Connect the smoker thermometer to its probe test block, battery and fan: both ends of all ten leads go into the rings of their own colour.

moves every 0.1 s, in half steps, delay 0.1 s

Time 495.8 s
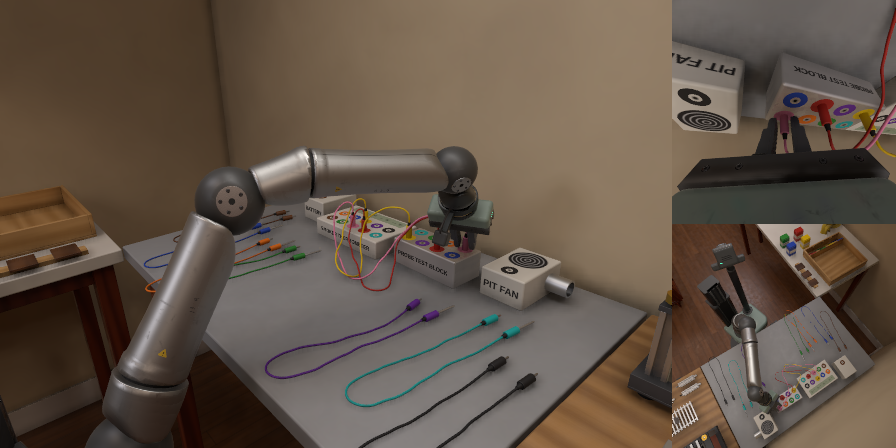C521 R564597468527581552411500546019e462551410

R492462483
R485440472
R477420459504504502500
R472408446505512507500
R467412441514532518503
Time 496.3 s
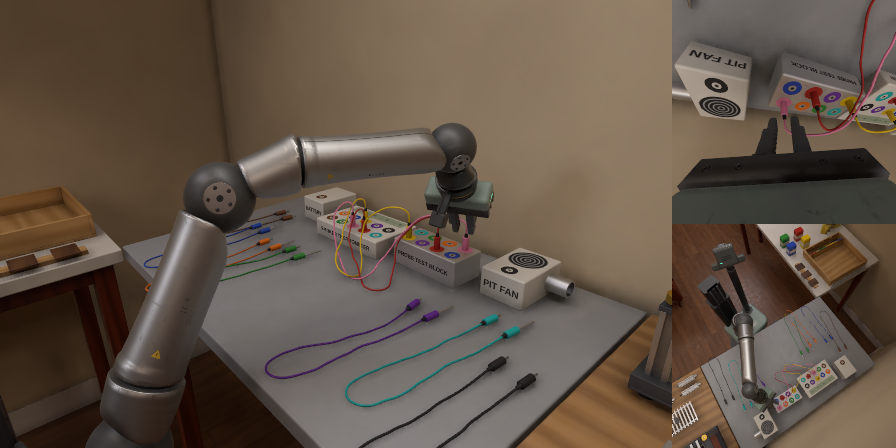C521 R561584462527581552411499547019e459548405

R465432443526558533500
R460454449537574543500
R455474454545578546500
R451490458549576546504
R452502462551574547500
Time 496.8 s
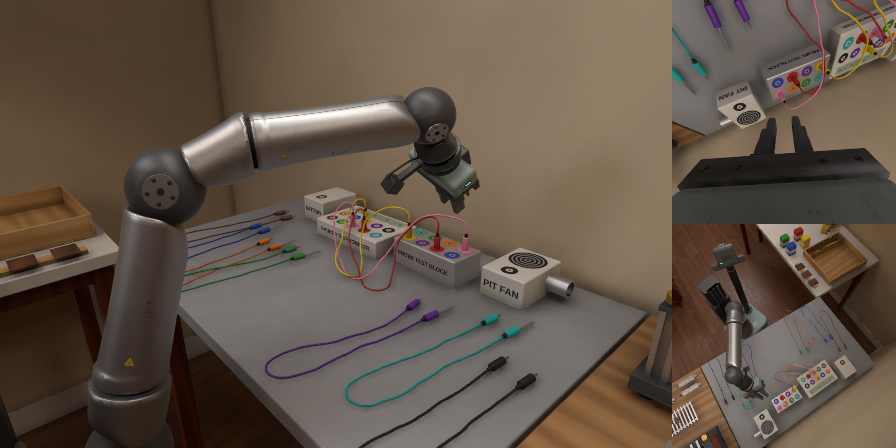C521 R550568447533574558453459578022e445539391

R452506466552572549500
R452510468552570555500
R453514470547568558500
R455518470543568562500
R457522470538568563500
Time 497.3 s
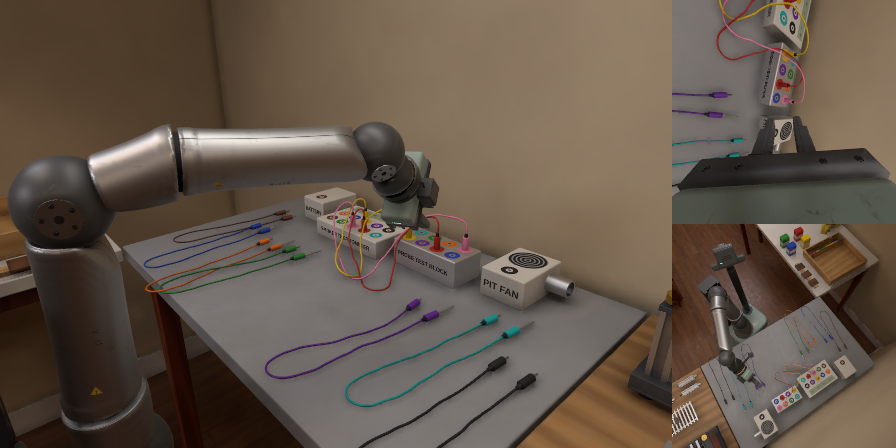C521 R537570438542563565533422553026e429536365

R459528471534570567500
R465538473534570569500
R472550478532570566500
R483562488533572563500
R493570495533574561500
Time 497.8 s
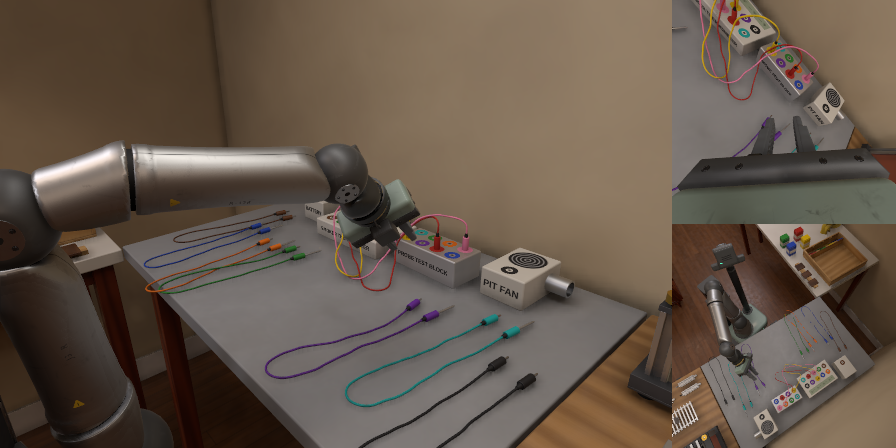C521 R527579431544568559588455487026e419537358

R500576500530564550500
R503574504524546535500
R505562505516528520500
R506544503
R502526502502502502500
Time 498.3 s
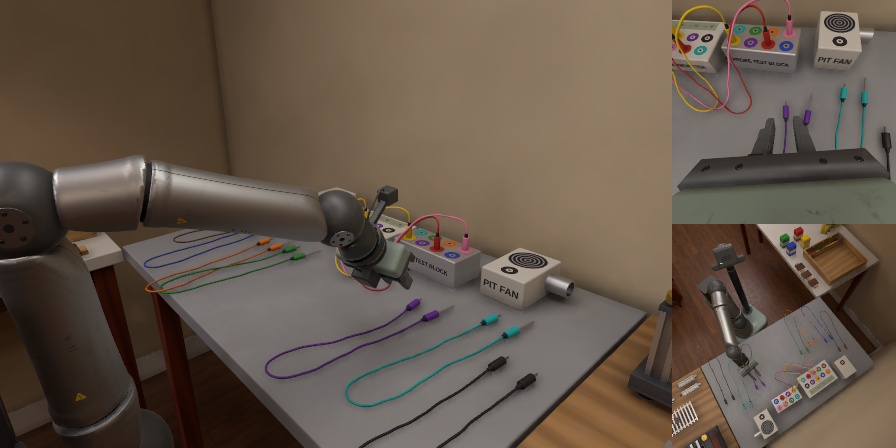C521 R527598431544572554578499437026e420536363

hold
R500502500
hold
hold
R505504505502500496500
R511510511507502495500
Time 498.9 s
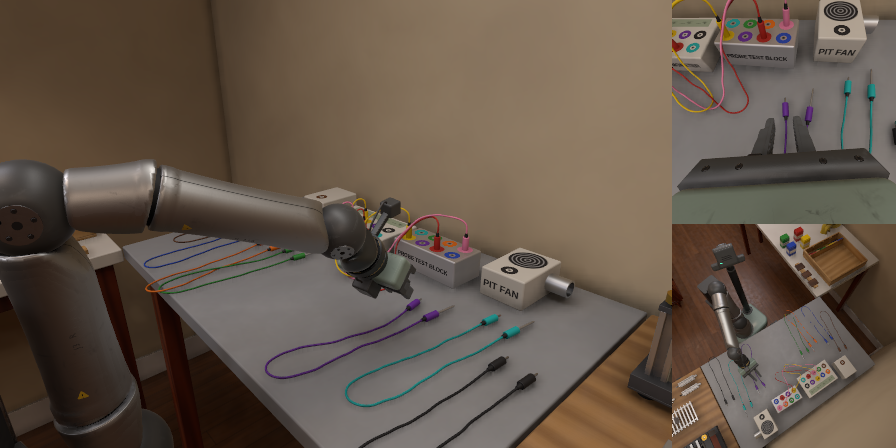C521 R527602431544572554577501436026e421536364

R516518520513502490500
R521526527518502484500
R525538525514504488500
R524542521507504493500
R514532514
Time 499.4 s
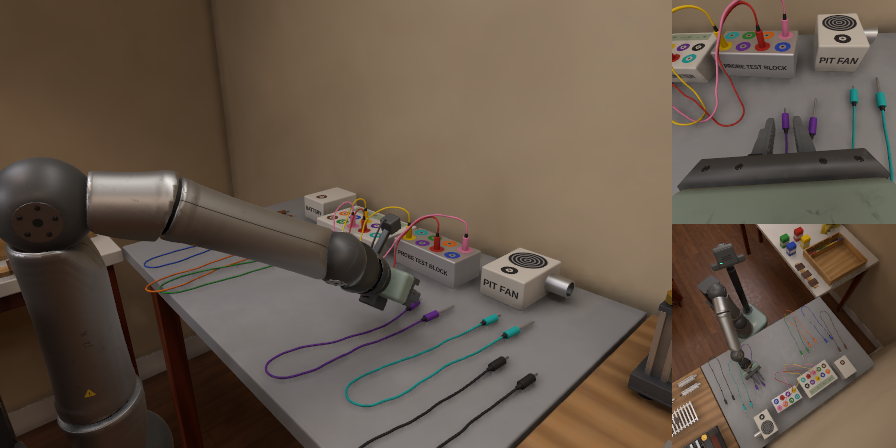C521 R532608437552561560576500435026e426536366

R505520507502500498496
R502512502
R500508502500500500476
hold
hold
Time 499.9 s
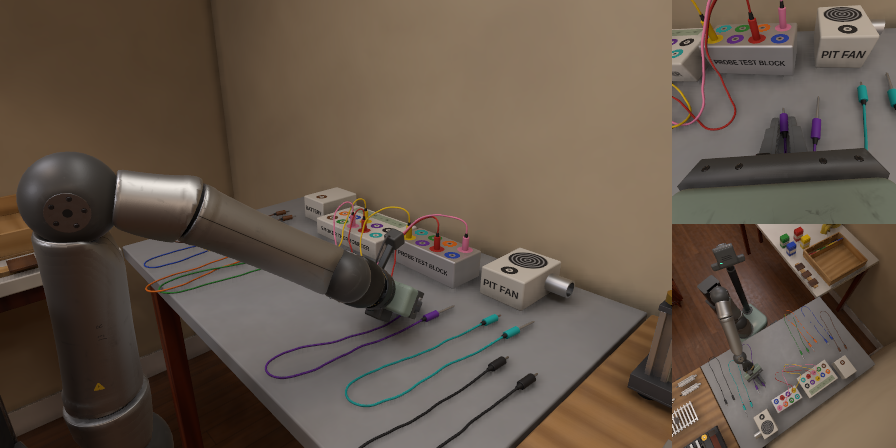C521 R534613439553559561575500434012e430536370

hold
R498502500
R494492497496498500500
R493482495492498501500
R491472493484498500500
R491472491476496497500
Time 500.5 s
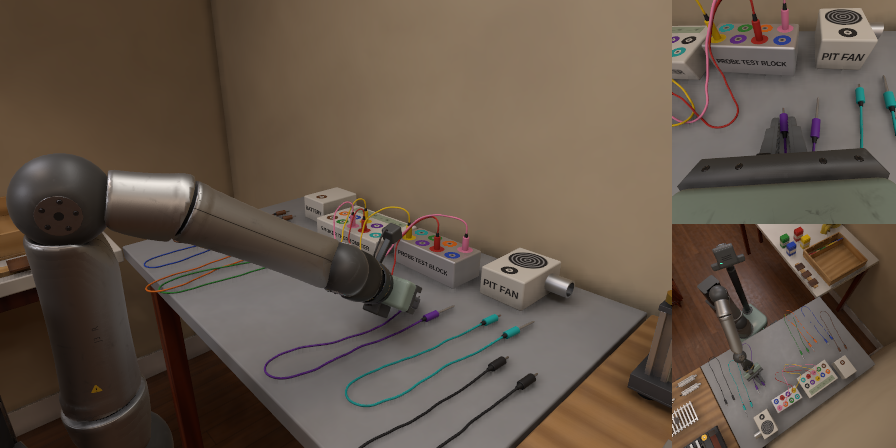C521 R533611438552562559576497435011e429536368

R491470491472496497500
R493472491472496497500
R484468496460488495500
R473458505442476493500
R468452510429468489500
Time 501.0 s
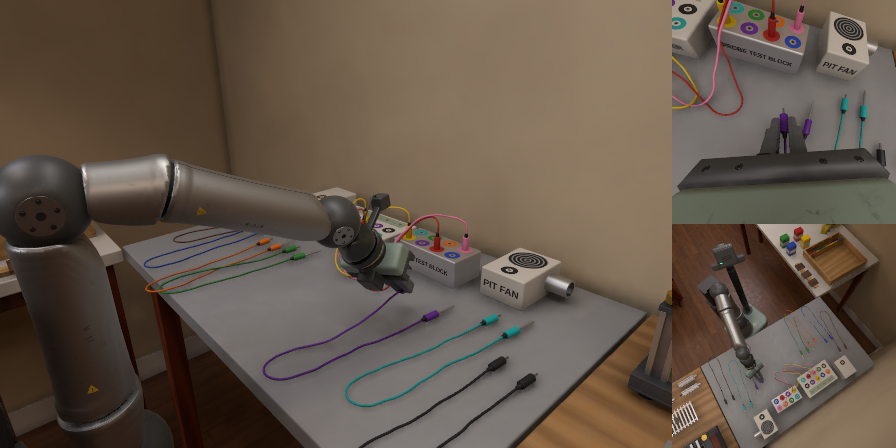C521 R529602436551575541581475447011e424536367

R465458520423456484500
R459466535420442482500
R458472545422432482500
R462476548426428483500
R463476552430426481500
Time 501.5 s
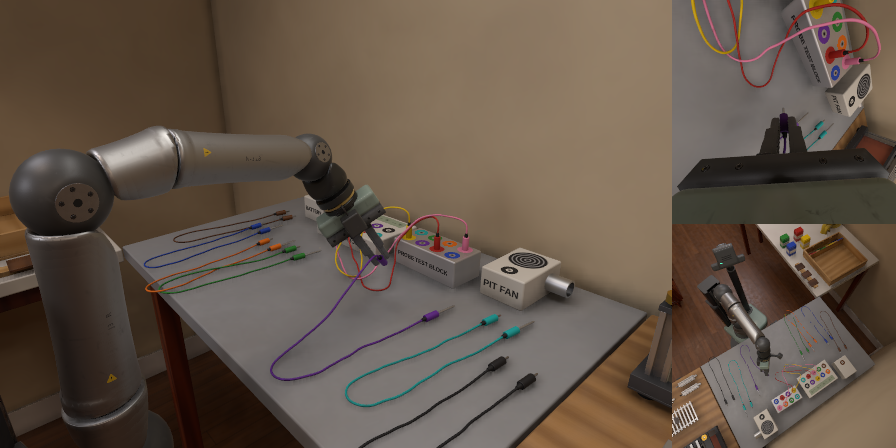C521 R519592445553585507582447521011e426536373

R465474556432424483500
R468468566431422485500
R472464579433424488500
R476458596439426488500
R484458613447426487500
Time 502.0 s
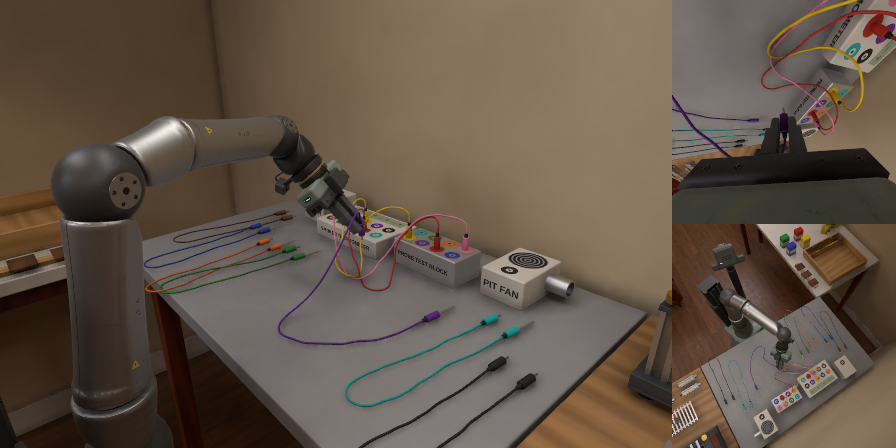C521 R510583464564577497531478592012e431536383

R499464623466424482500
R516476627484428480500
R534484627496452481500
R546500629502480486500
R548526613502496502500
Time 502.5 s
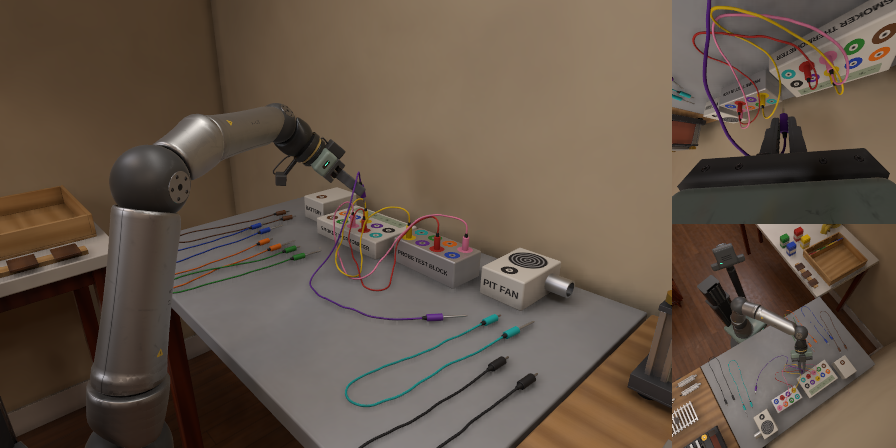C521 R514575497572567518475501597012e440540399

R545550592498500518500e568564599
R532570552495500528500e562554568
R516578518492500529500
R504560500496500520500
R502542500
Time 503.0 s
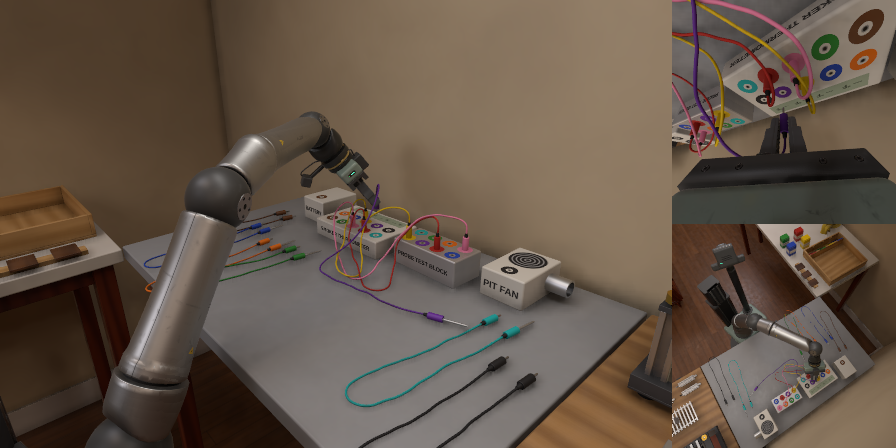C521 R522591514558580515474501597012e455554420

R500518498
hold
hold
R500500500
hold
R500506500
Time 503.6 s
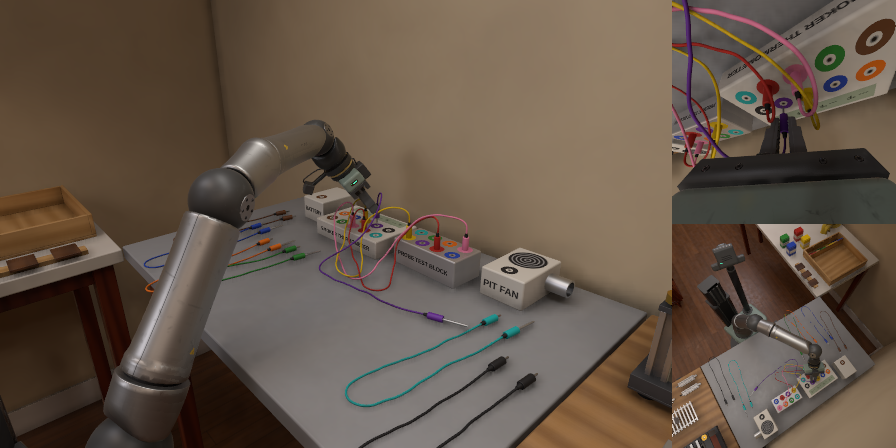C521 R522595514557581515474500597012e456554420

R500510500
R500512500
R500514500
R500516500500500502500
R500518500
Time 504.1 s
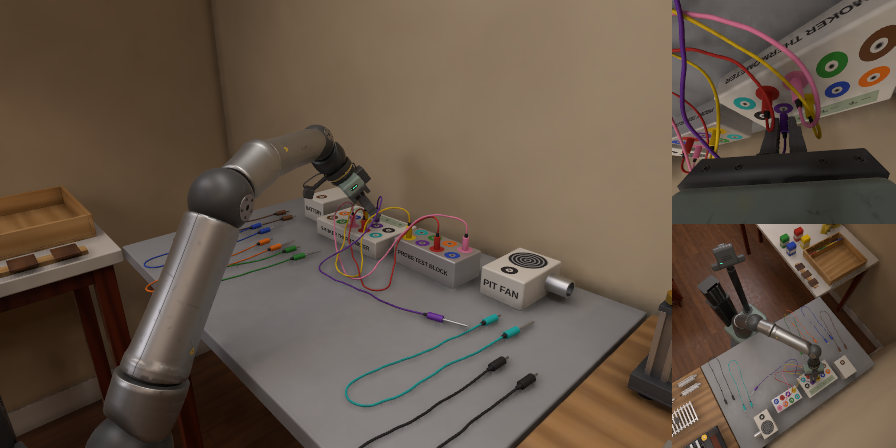C521 R522598514557581515474500597012e456554420

R502526500
R502532500498500504500
R504532500
R504534500497500506500
R504530500
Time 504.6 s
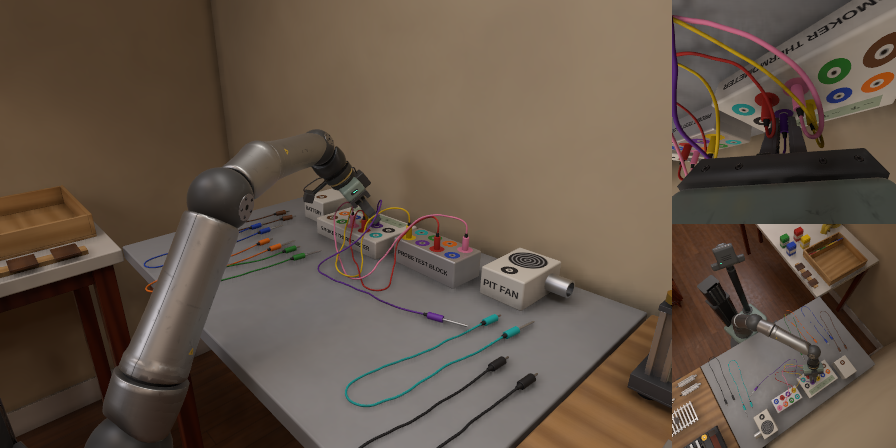C521 R522600514557581516474499597012e456554420

R504524500
R502514500
R500506500498502500500
R500504498
hold
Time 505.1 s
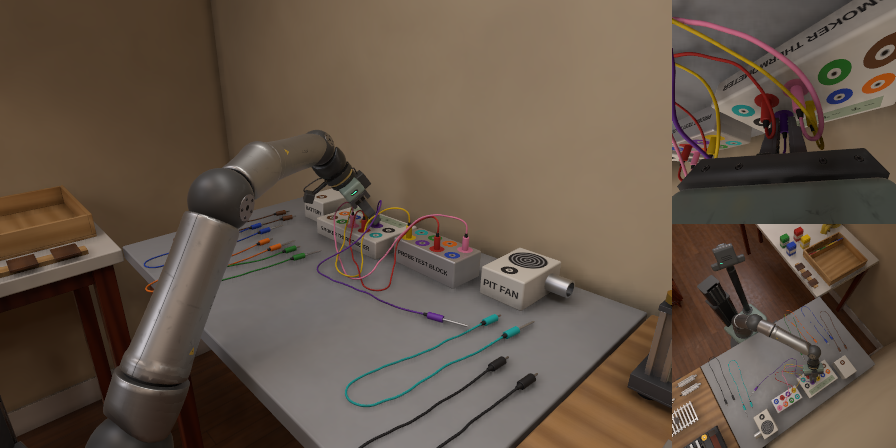C521 R522600514557581515475500597011e456554420

R502502498
hold
R500502498498500500510
R500502498498500500507
hold
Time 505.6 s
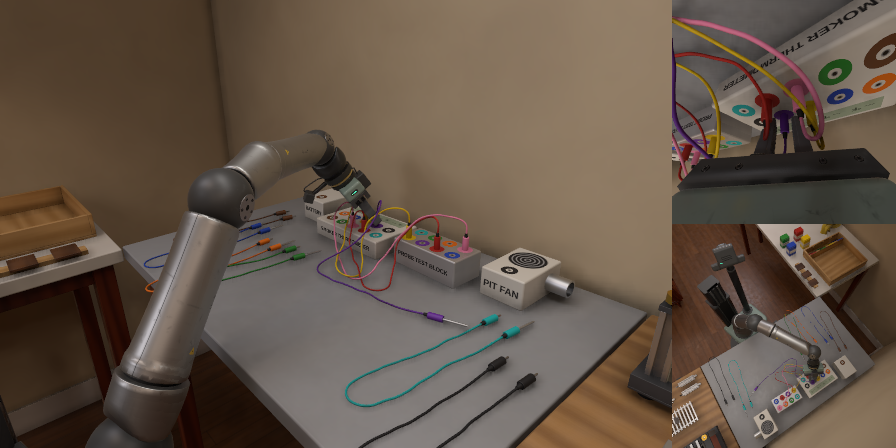C521 R522600514557581515475500597021e456554420

hold
hold
R496492500
R488478499
R474452495
R463430489
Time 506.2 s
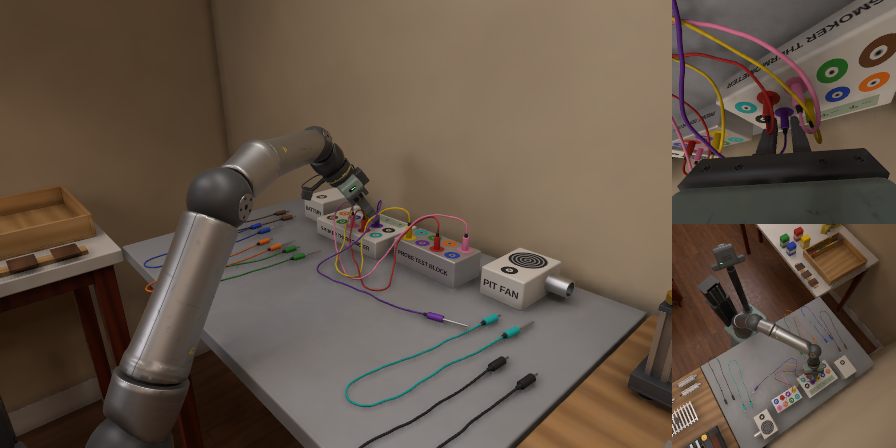C521 R520597513557581514475501597018e455554420

R447412485498496500500
R438408480492490497504
R445414453475476491500
R463430425455460486506
R497458399441448487500
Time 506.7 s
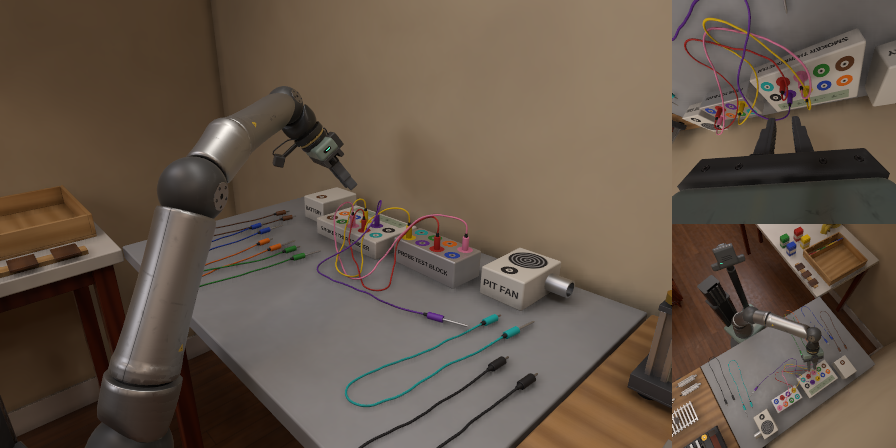C521 R506574505559580512462515591026e448548415

R525484384431442489500
R543500380426438493500
R544504387424438497500
R546506391423438501500
R547510395421438504500
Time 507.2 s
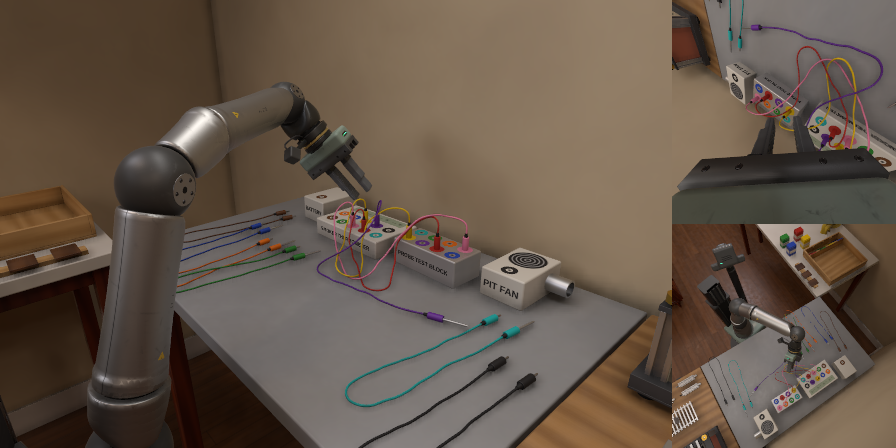C521 R514571474563577493427562530026e442540397

R549514395422440510500
R549520397421442516500
R549530395423444521500
R549544401424446525500
R540566420432450526500
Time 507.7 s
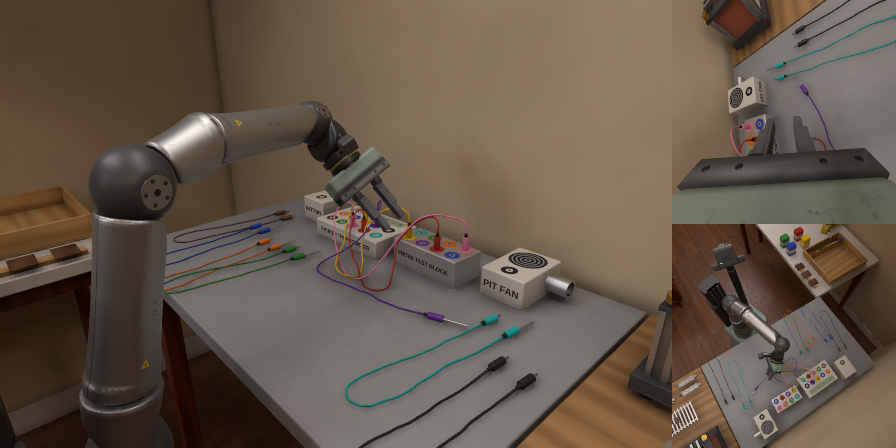C521 R527577445562574473427541446026e439538388

R533586446442458525500
R522588468459470521500
R514578486476482513500
R505556495489492505500
R502536498
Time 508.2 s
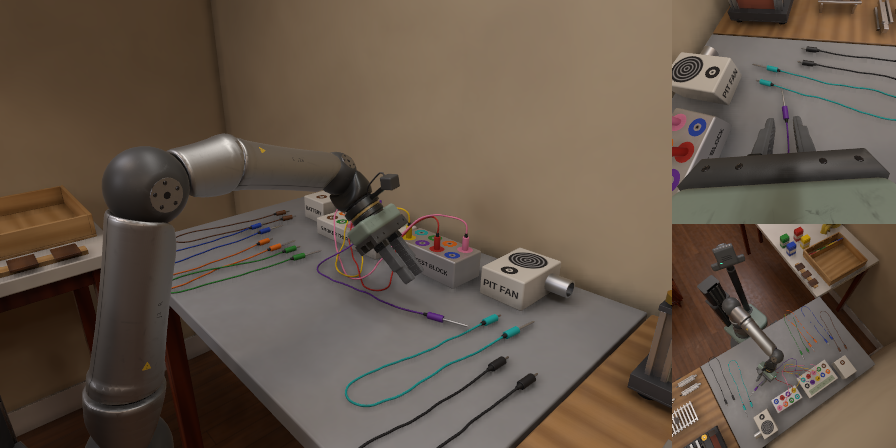C521 R534598434558571461444501417026e443539388

R500516500
hold
hold
hold
R506504497498498498500
R511510493497498494500
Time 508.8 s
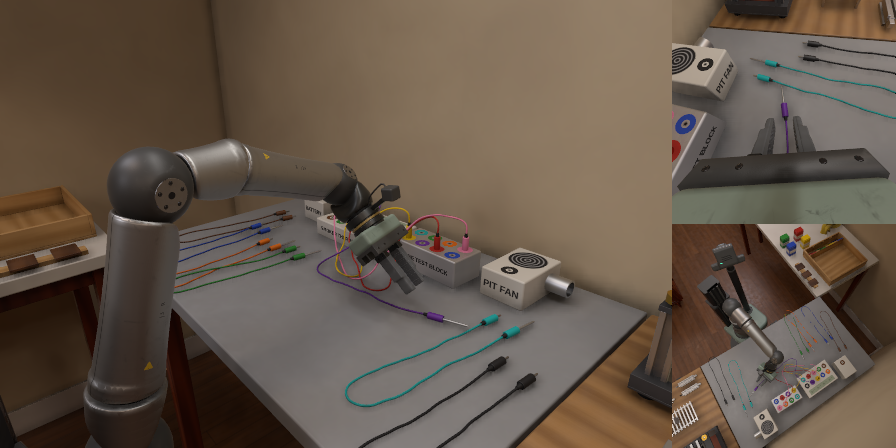C521 R534602434558571461444500417026e444539389

R520520486492496487500
R527526481486492480500
R529536481490494485500e516502502
R526540483493496491500
R518534486497498496500
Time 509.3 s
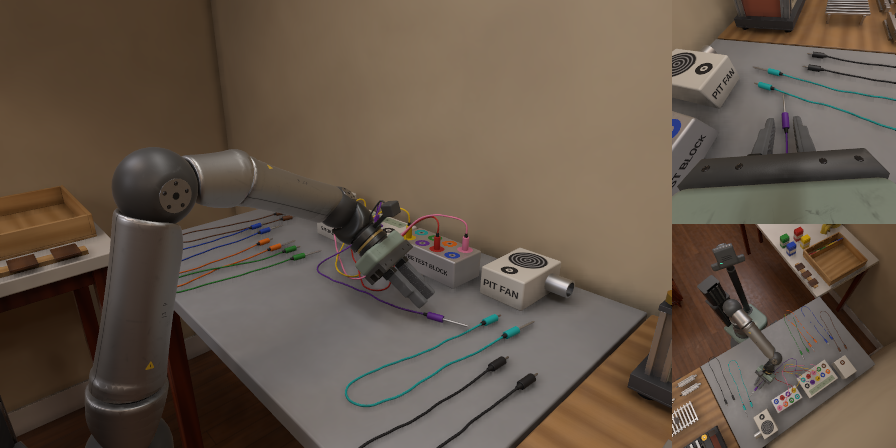C521 R540608430568561459448500415026e446539390

R507522495500500498495
R502512498
R500508500500500500479
hold
hold
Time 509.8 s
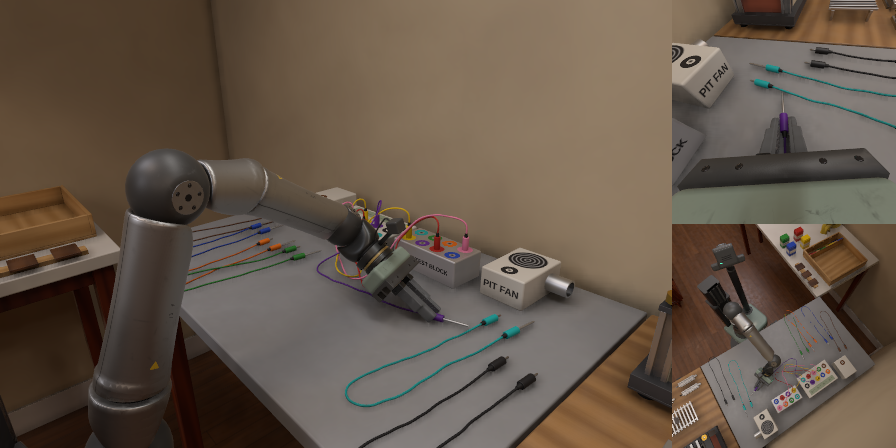C521 R542613428570559458448500414012e448540391

hold
R500500500
R496492501504500502500
R494478503509500505500
R489458505526502515500
R485446508545506528500
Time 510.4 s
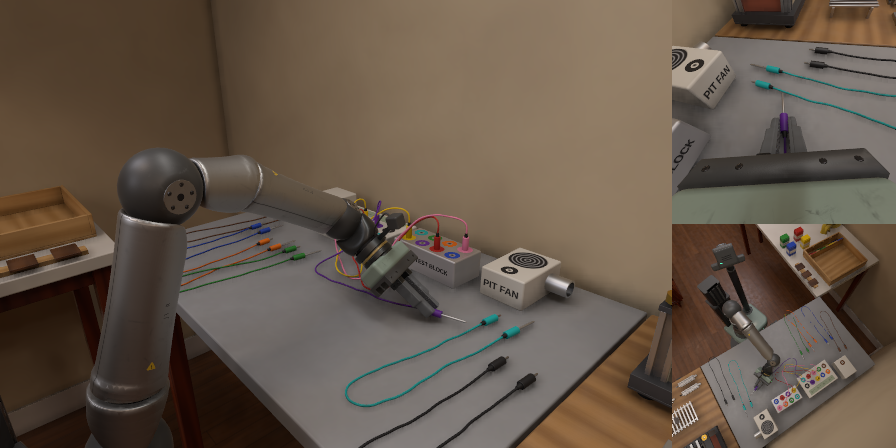C521 R541610429567563462448503415011e447539389

R480436512564510538500
R480430516575516544500
R479426520581526548500
R479428526582534553500
R478428532578542552500
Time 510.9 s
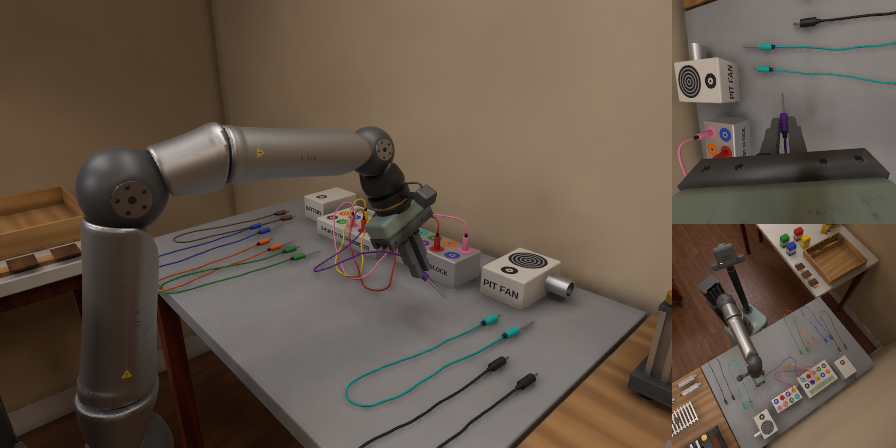C521 R536592433534594507428530437011e439537381

R475426535572550553500
R475424541568558553500
R478420548565564548500
R492420567558570537500
R511430592551570527500
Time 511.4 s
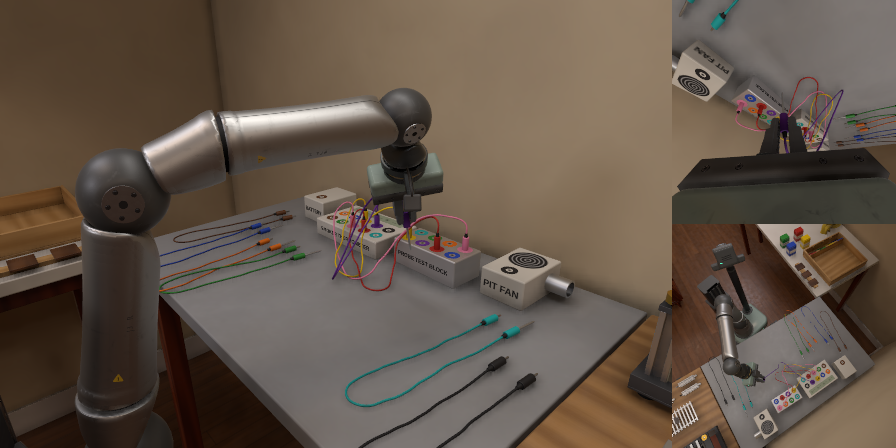C521 R530570444511581557401512502012e441537378

R537454607539550513500
R559480612526524499500
R569506611515508496500
R564526605502502498500
R545556572488500502500
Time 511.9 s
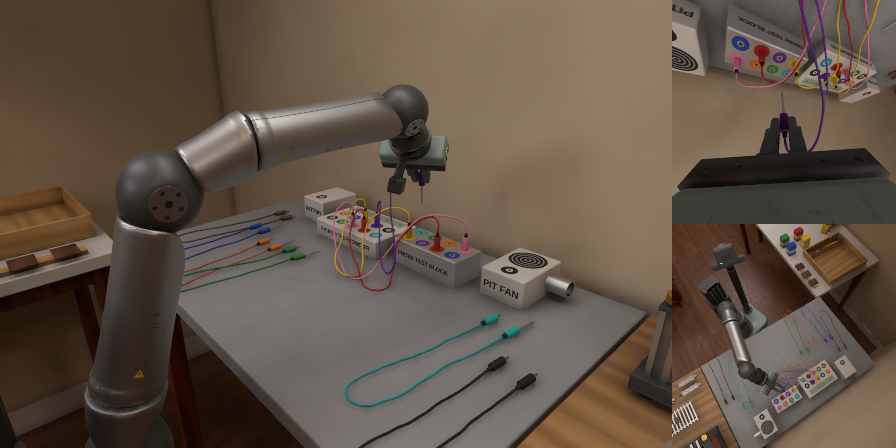C521 R542563473526565571406500534012e449539383

R520576537479500507500
R506570515477500507500
R503558508479500505500
R496542500483500504500
R489528491487500504500
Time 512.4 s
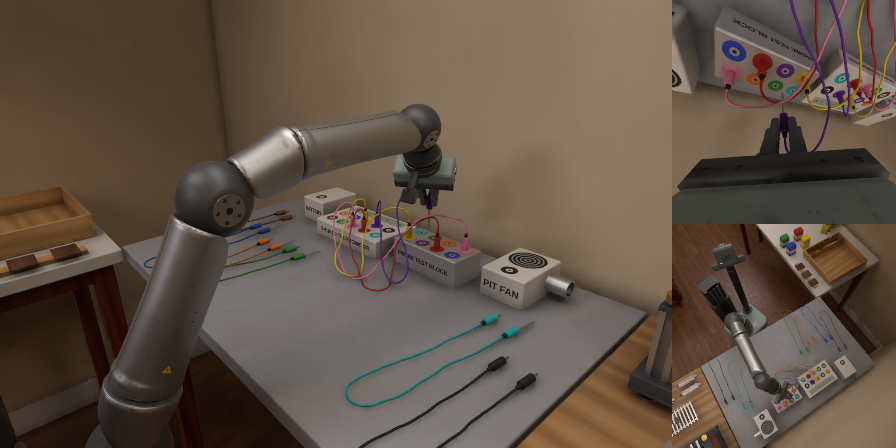C521 R547579481522578559406500534012e462545394

R486516486
R484506482
R488500486498500500500
hold
hold
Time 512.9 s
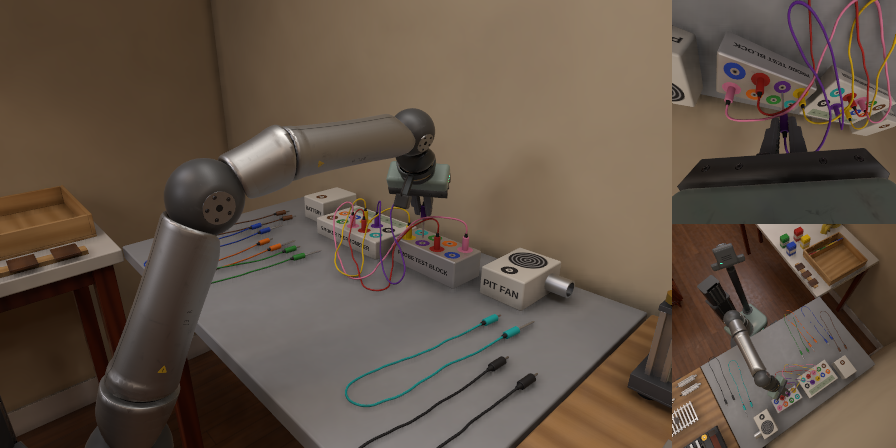C521 R544582478521581555406500535012e459544393

hold
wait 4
R500508500
R500516500
R500518500
R500514500
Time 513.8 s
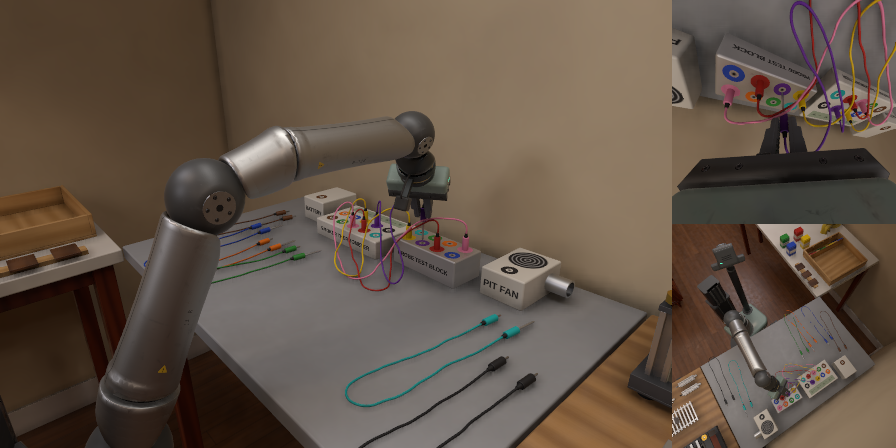C521 R544584478520581555406500534012e459544393

R500516500
R500518500
R500526500
R500534500
R500538500
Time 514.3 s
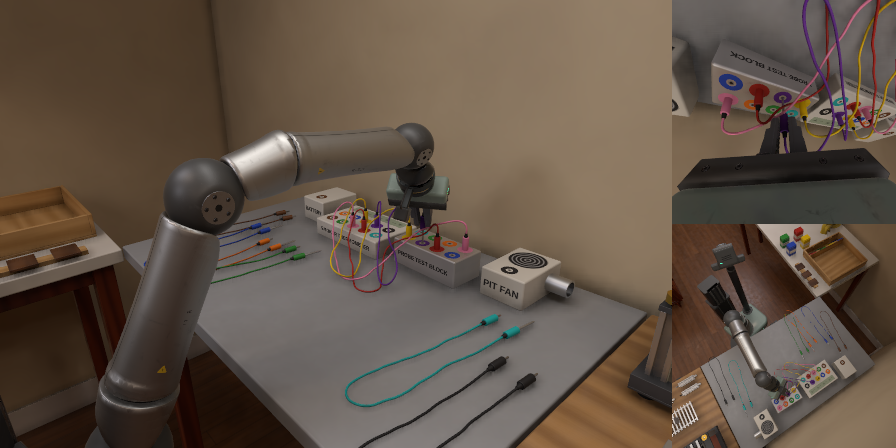C521 R544589478521581555406500534012e459544392

R500546500
R502552500496500503500
R502550502491500505500
R501538504
R502534502
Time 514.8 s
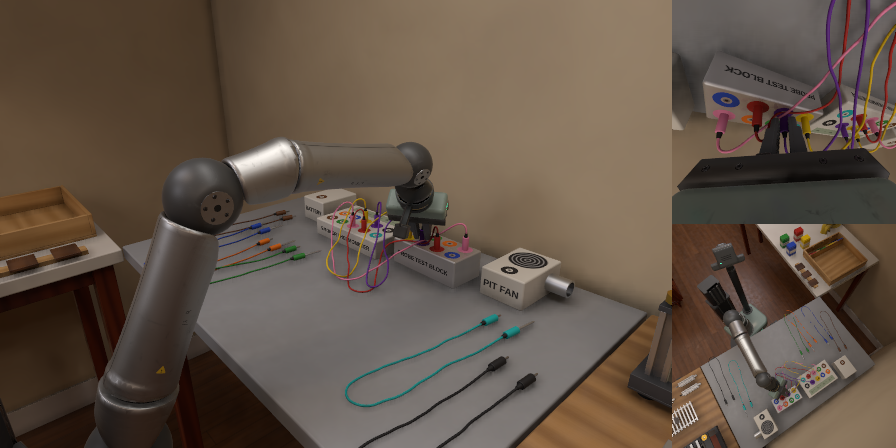C521 R544596478521580556406501535012e459544392

R502522502496498503500
R500508500498498504500
R500506500
hold
hold
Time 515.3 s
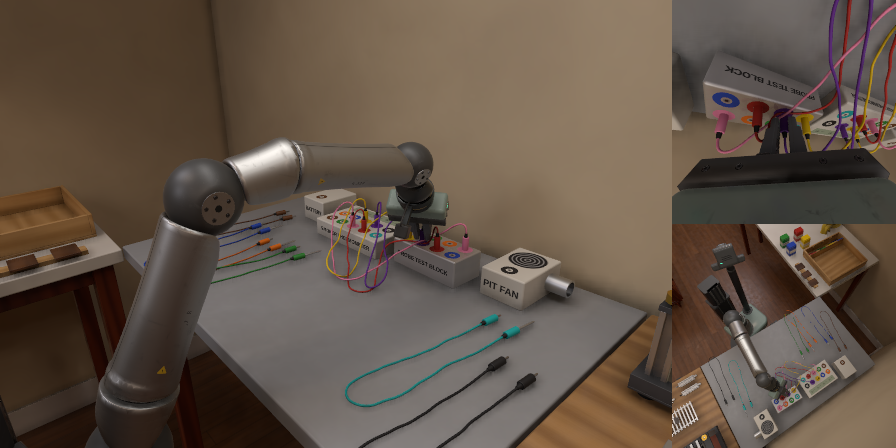C521 R544596478521581555406501534012e459544392

R500498500
R500490500
R500490500
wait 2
R500496500
R500500500502500498510
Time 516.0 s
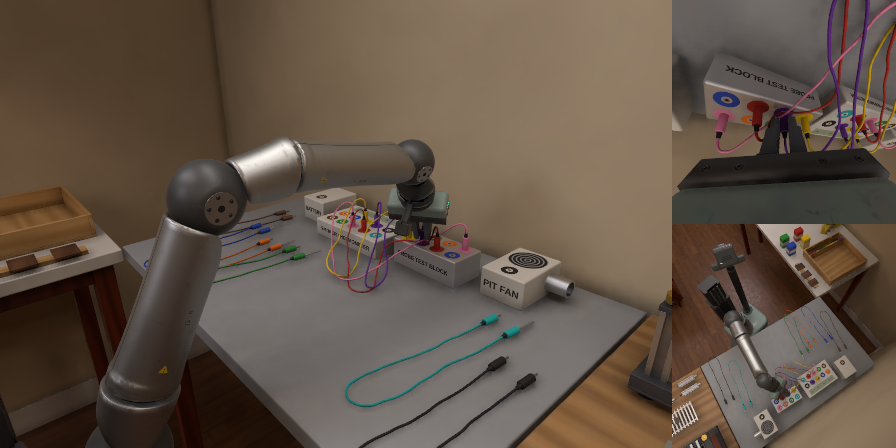C521 R544596478520582554406500534012e460544393

R500500500502500498509
hold
hold
R502498498
R502490498
R500476498
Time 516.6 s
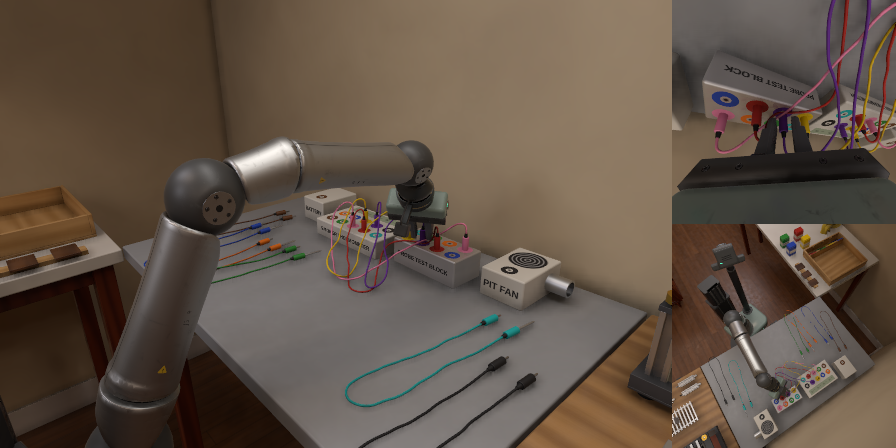C521 R544596478520581555406500534020e459544392

R500460496
R500450500
R504454515
R509472527
R509508527
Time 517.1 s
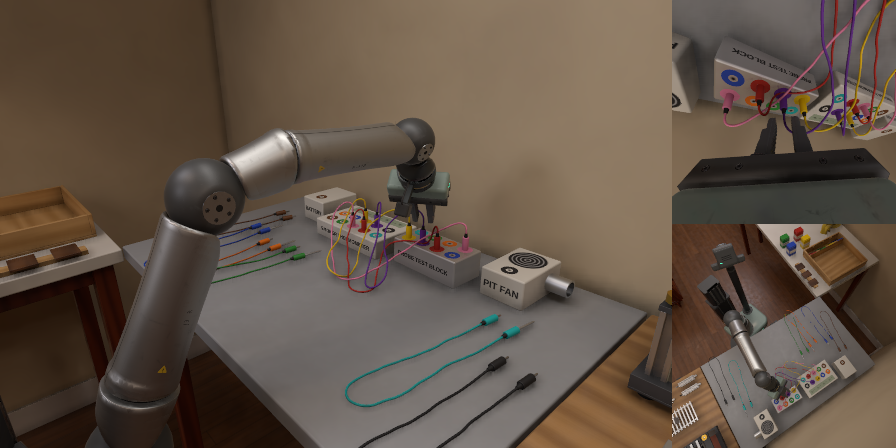C521 R544585479520581555406500534021e460544393

R505538521
R503556510
R502558502
R496546485
R489532472
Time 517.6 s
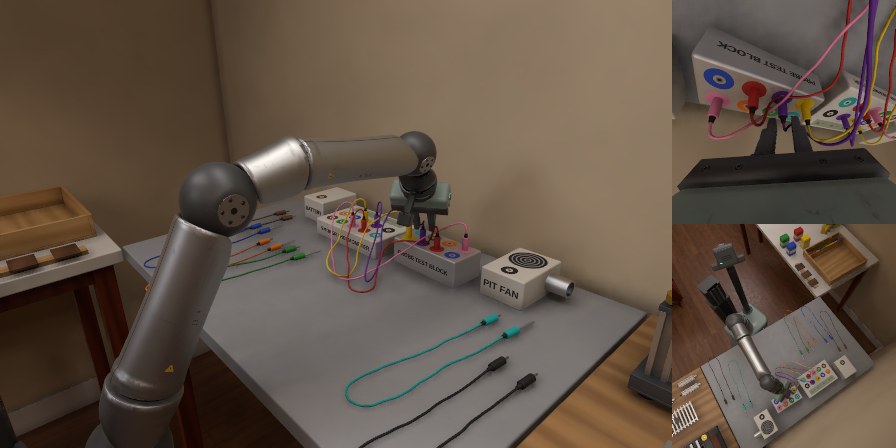C521 R546594483520581555406500534021e462546395

R490520468
R493510473
R498496486
R504486497498502502500
R504488500
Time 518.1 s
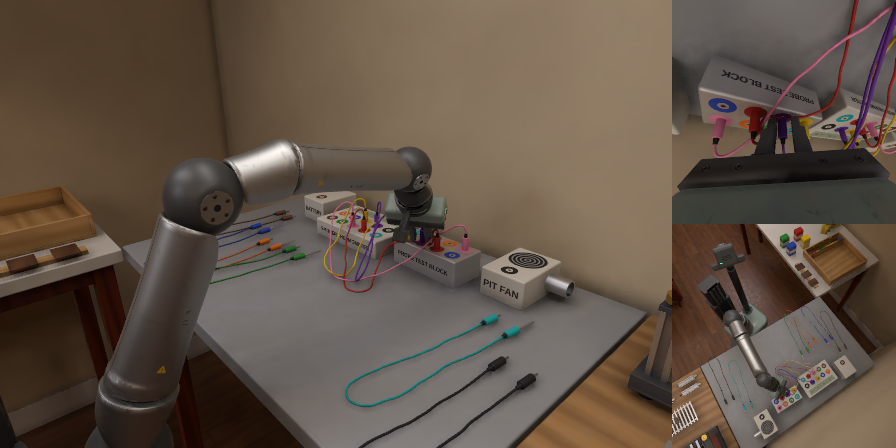C521 R543598478520581556406500534020e459544392

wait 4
R504496497
hold
hold
R502496496500500500480
hold
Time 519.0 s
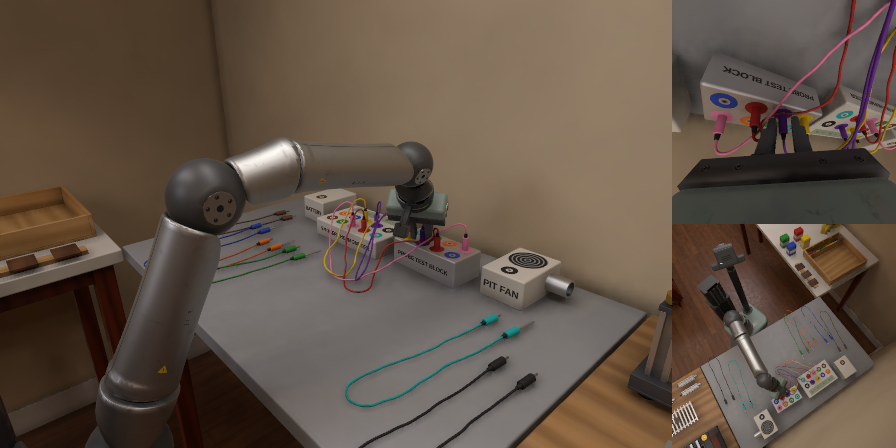C521 R543596478520581555406500534020e459544392

hold
hold
R500500500
R500508500
R500518498
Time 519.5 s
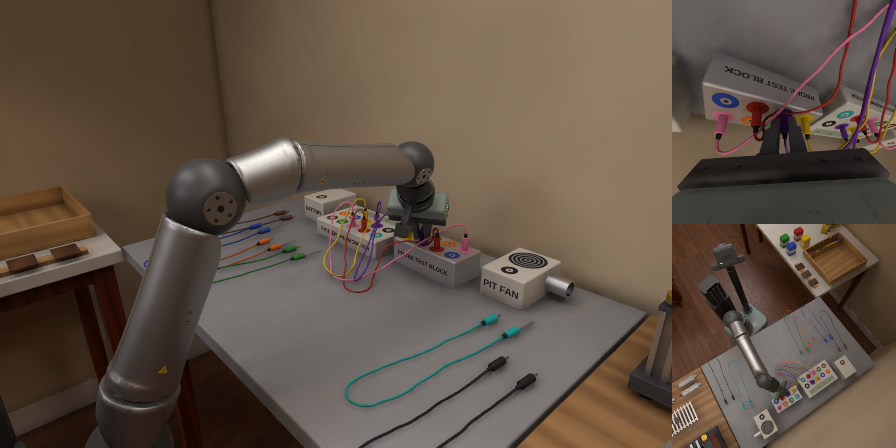C521 R544596478520581555406500534012e459544392

R500528498
R500534500
R500534500
R500532500
R500520500
R500506500
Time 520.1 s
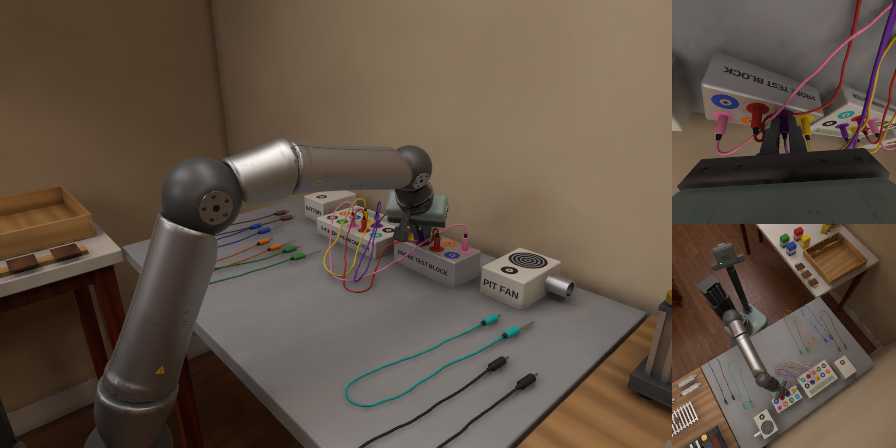C521 R544597478521579557406501534012e459543392

R500504500
hold
hold
R500496498
R500490498
hold
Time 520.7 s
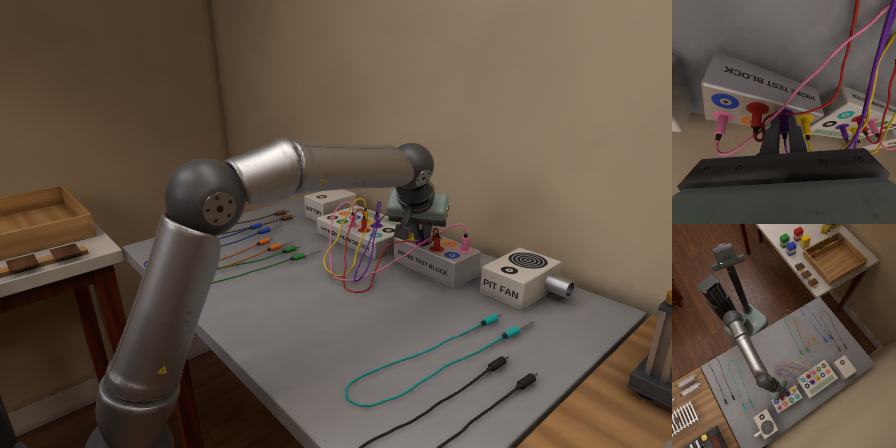C521 R544596478520581555406500534012e459544392

hold
R500494498
R500498498500500498510
R500500498500500500508
hold
hold
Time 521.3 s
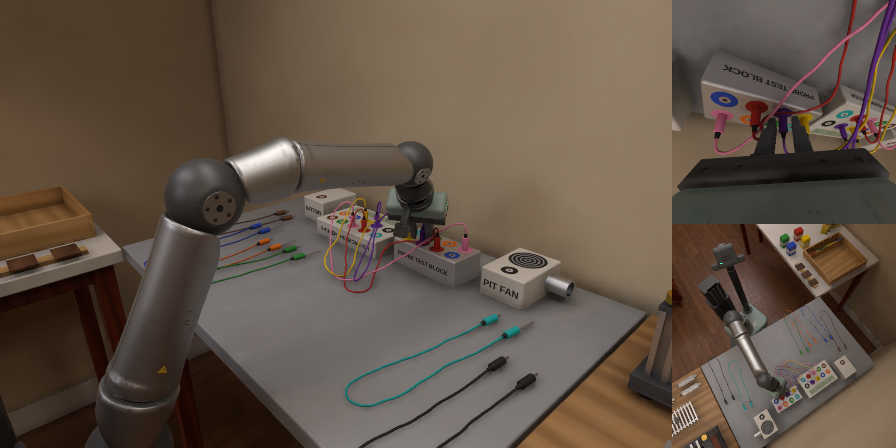C521 R543596479520581555406500534021e459544392

R502500498
R504490502
R505482507
R508490517
R509504525
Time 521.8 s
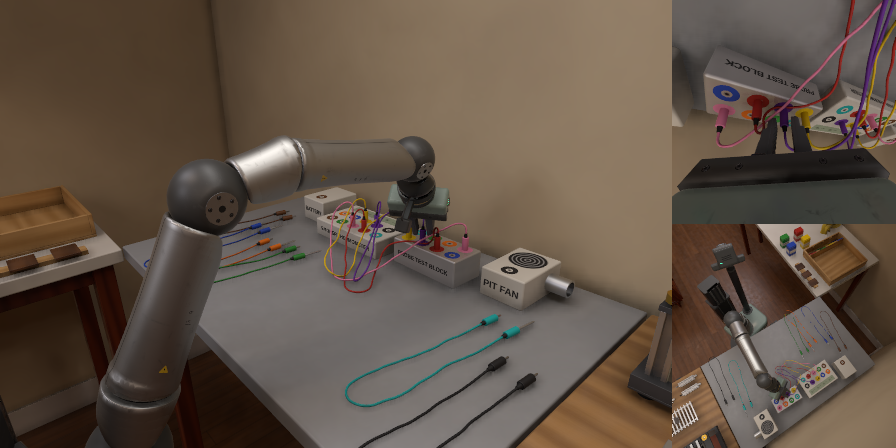C521 R544593479520581555406500534020e460544393

R505520521
R501530508e508504497
R500526500
R499512496
R495506489
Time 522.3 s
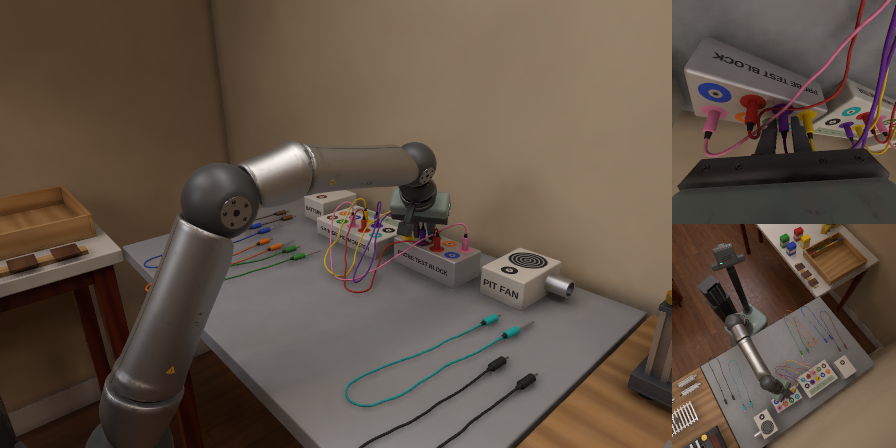C521 R546598483520581555406500534020e463546395

R494504481
R494502481
R494502481
R496500481
R496500483
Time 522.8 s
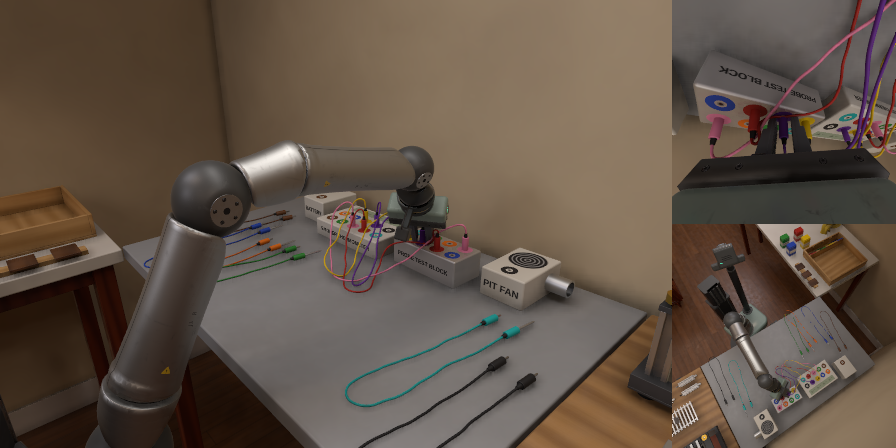C521 R544599479520581555406500534019e461544392

R498502486
hold
hold
hold
hold
R502500500
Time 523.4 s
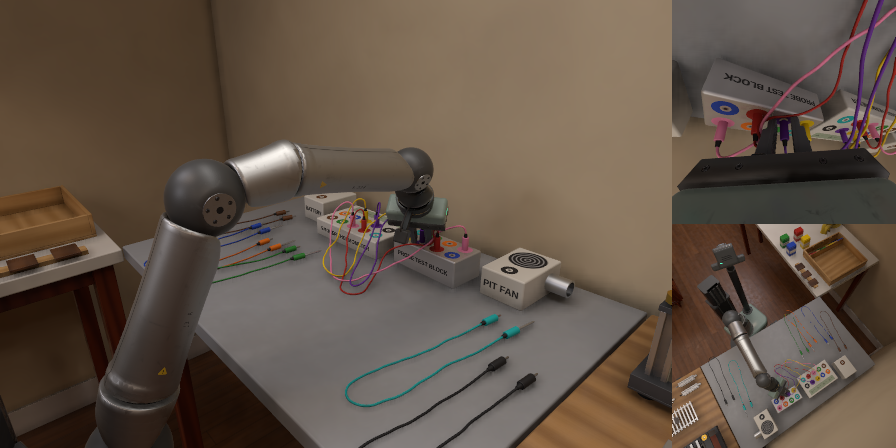C521 R543598477520581555406500534020e460544391

R504498502500502500490
R504498502500502500490
R502498500500500500482
hold
R500500500
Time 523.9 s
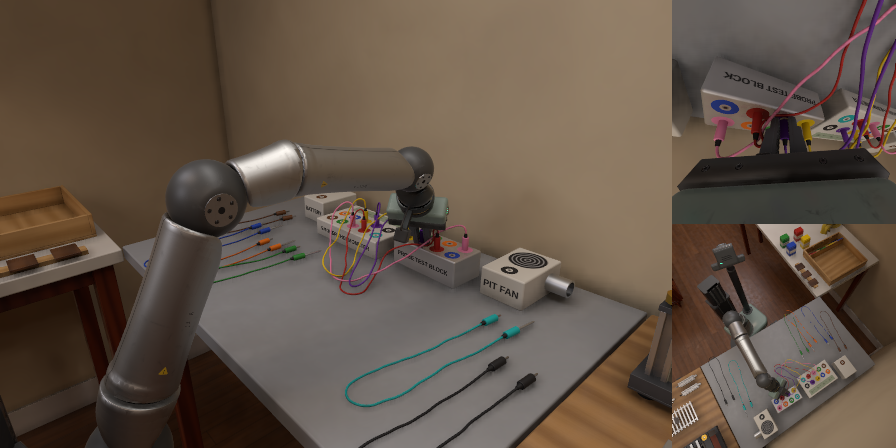C521 R544598478520581555406500534012e460544391

R500508500
R500516498
R500520498
R500524498
R500524498
R500522498
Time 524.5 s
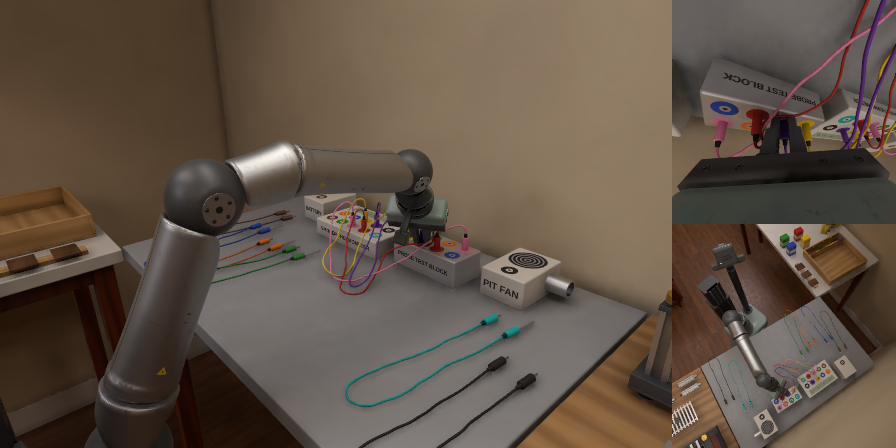C521 R544599478521580556406500534012e460544391

R500512500
R502502500
R502500500
hold
R500500500
hold
R500500500500500500510
